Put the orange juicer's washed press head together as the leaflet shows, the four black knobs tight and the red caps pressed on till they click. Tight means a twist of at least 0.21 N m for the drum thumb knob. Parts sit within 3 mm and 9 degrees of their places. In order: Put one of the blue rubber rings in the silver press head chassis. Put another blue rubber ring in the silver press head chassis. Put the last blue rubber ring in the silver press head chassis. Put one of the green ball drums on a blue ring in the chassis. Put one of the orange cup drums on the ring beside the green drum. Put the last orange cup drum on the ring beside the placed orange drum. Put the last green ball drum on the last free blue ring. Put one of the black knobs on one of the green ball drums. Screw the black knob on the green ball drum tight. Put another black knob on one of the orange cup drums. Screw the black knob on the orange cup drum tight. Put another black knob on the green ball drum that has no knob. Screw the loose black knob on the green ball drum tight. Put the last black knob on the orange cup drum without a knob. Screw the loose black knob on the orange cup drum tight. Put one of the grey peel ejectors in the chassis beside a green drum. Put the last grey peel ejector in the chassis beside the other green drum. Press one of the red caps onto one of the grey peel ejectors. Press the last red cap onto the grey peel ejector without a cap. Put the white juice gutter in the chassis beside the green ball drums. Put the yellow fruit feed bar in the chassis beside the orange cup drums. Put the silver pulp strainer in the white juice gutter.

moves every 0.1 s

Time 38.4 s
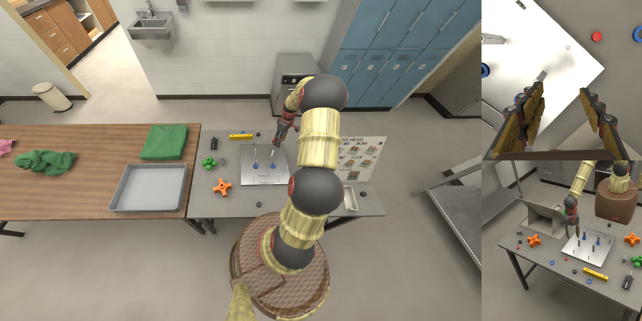C557 R564700420499600499570501571055e550565337

R516498552
R516498553501497499500
R516499553502497499500
R516499553502497500500
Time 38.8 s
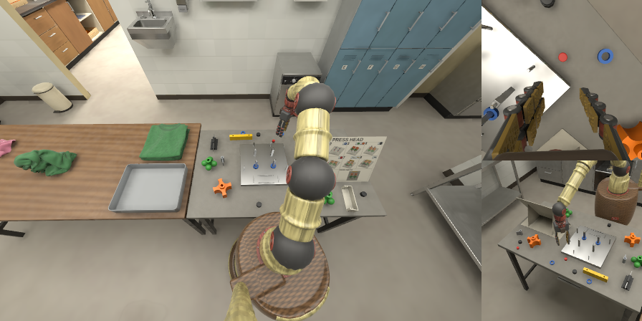C557 R570700439500600499568501574055e554578350

R516500552502498500500
R516506550501497500500
R514514545501497499500
R510527535501497499500
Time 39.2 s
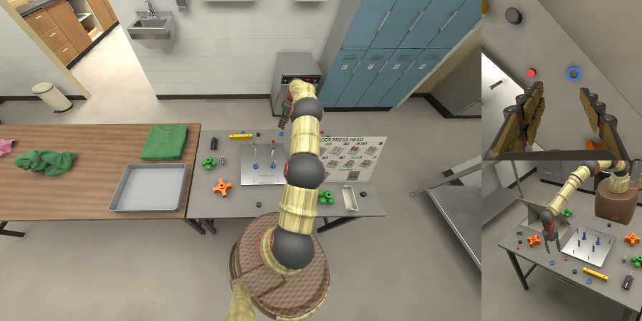C557 R577704462500600498565501576055e557598362

R507536525502498500500
R503541512502498500500
R501540504502498500500
R499530499
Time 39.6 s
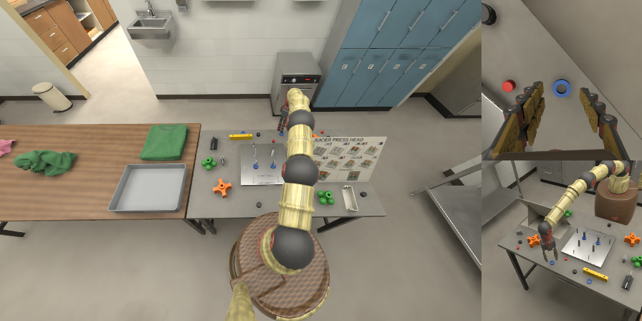C557 R579719467499600499562501578055e559616368

R499520498
R499508498501499499500
hold
hold
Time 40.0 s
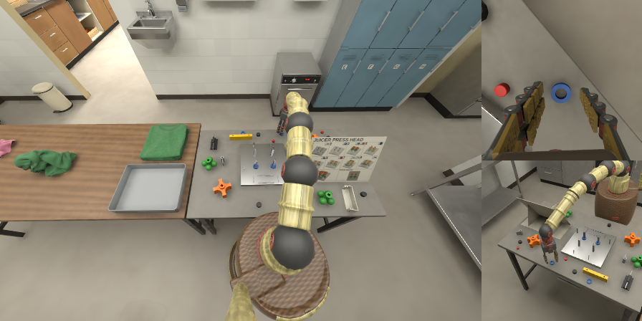C557 R579725467500600500561500579055e559620369

hold
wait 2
R499497497
R498497496
hold
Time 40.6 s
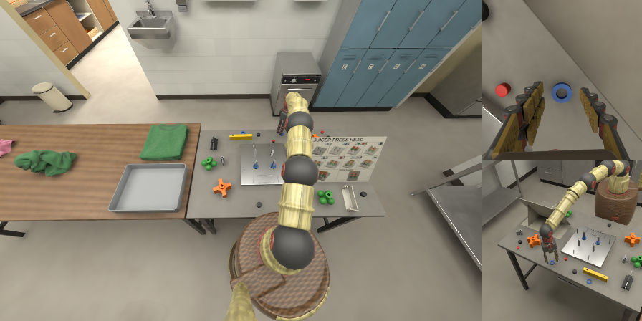C557 R579724467500600500561500579055e559619369

hold
hold
R503505496
R506513495500500500470
R506517494
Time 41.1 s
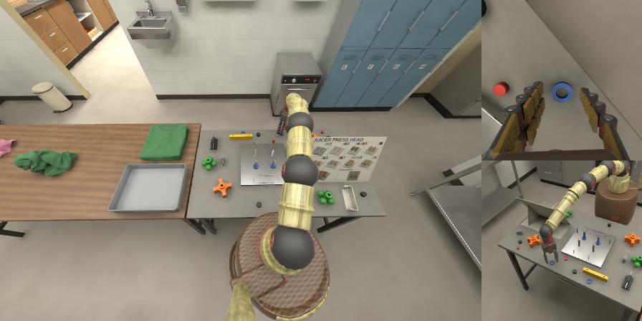C557 R580727466500600499561500579055e560620369

R502514497
R500507498
R499501498
hold
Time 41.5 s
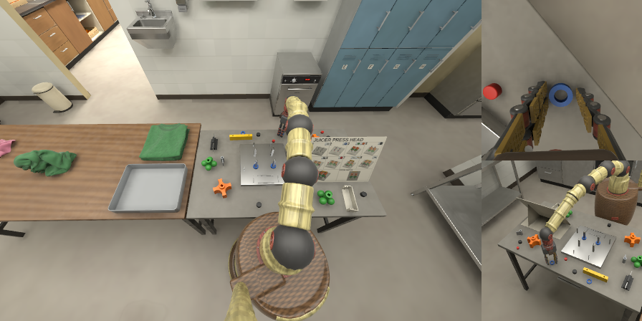C557 R580732465500600500561500579039e560623369

hold
hold
hold
hold
R499489498
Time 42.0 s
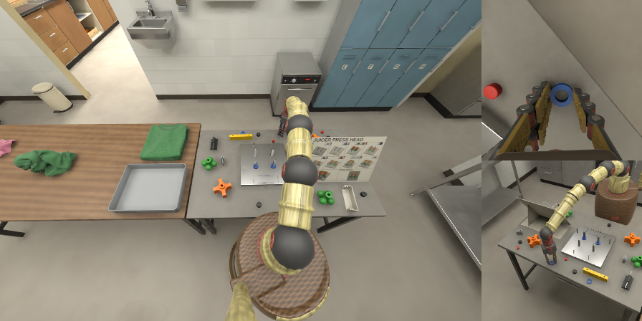C557 R580732465500600500561500579033e560623369

R499479498
R500462498
R499452497
R498443494
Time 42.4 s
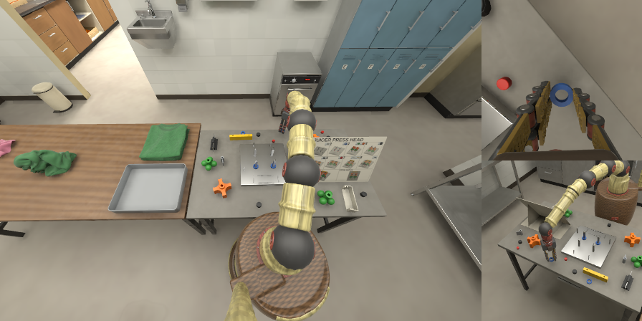C557 R580722465500600500561500579033e559614367

R494442488
R489450476
R483461465
R478477453
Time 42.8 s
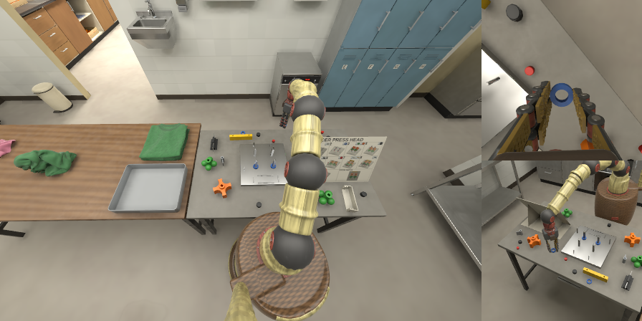C557 R577702459500600500561500579033e557593359

R474488448
R473496444
R473498445
R473498445
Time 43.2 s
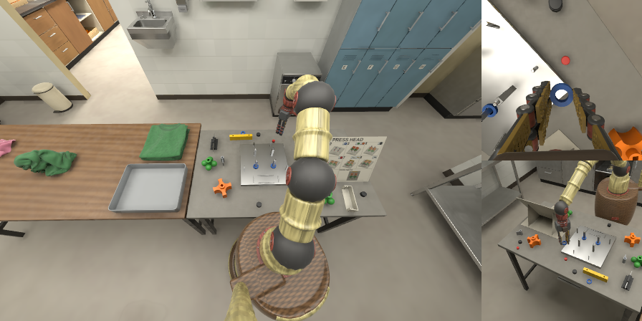C557 R568698439501600501561499579033e551574347

R473499445
R475501448
R478503453
R483507466
